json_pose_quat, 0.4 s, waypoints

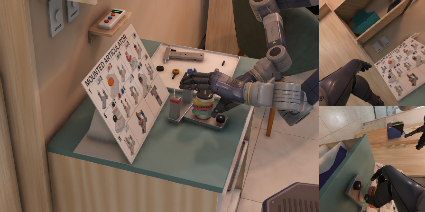R 462 113 78, 65 -17 -74, 33 94 7, 27, tips 14 18 124, 15 76 125, 6 44 67, -10 40 58, -22 41 53. L 532 387 277, 65 -18 -74, -71 19 -68, 96, tips 15 12 123, 21 -106 124, 4 -106 125, -13 -107 122, -28 -104 102. Base. Camera 493 1594 1054, 10 -82 -56, -99 -14 3
{"right": {"position": [0.462, 0.113, 0.078], "rotation": [0.356, 0.168, 0.919, -0.026], "gripper": 0.027, "thumb": [0.014, 0.018, 0.124], "index": [0.015, 0.076, 0.125], "middle": [0.006, 0.044, 0.067], "ring": [-0.010, 0.040, 0.058], "little": [-0.022, 0.041, 0.053]}, "left": {"position": [0.532, 0.387, 0.277], "rotation": [0.220, -0.569, 0.738, -0.288], "gripper": 0.096, "thumb": [0.015, 0.012, 0.123], "index": [0.021, -0.106, 0.124], "middle": [0.004, -0.106, 0.125], "ring": [-0.013, -0.107, 0.122], "little": [-0.028, -0.104, 0.102]}, "base": [0.000, 0.000, 0.000]}

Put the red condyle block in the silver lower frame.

{"right": {"position": [0.490, 0.071, 0.145], "rotation": [0.237, 0.345, 0.903, 0.099], "gripper": 0.029, "thumb": [0.015, 0.017, 0.124], "index": [0.015, 0.077, 0.125], "middle": [0.006, 0.043, 0.074], "ring": [-0.010, 0.040, 0.063], "little": [-0.021, 0.040, 0.058]}, "left": {"position": [0.532, 0.386, 0.278], "rotation": [0.220, -0.569, 0.739, -0.288]}}
